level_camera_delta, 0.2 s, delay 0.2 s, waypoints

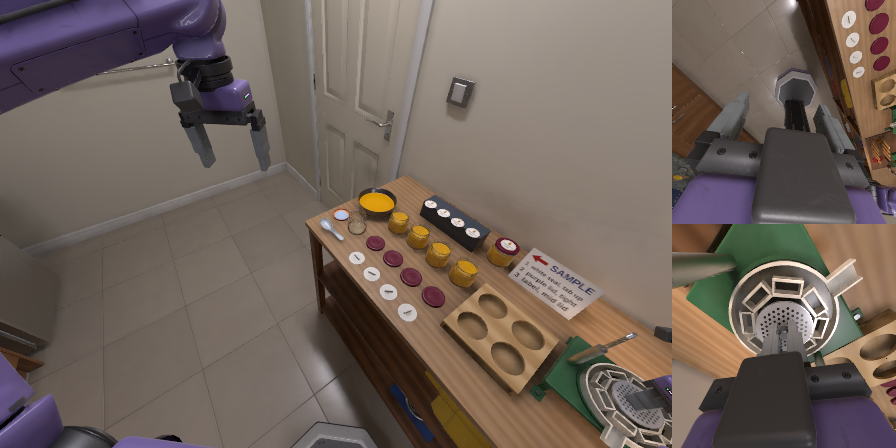R 631 612 91, 1 100 0, -100 1 -8, 13. L -178 226 385, 0 100 0, 99 0 -11, 94. Base. Camera 708, 0 71 70, 100 0 0

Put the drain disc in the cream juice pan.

R500510500500500500487 L500500500 B500500500
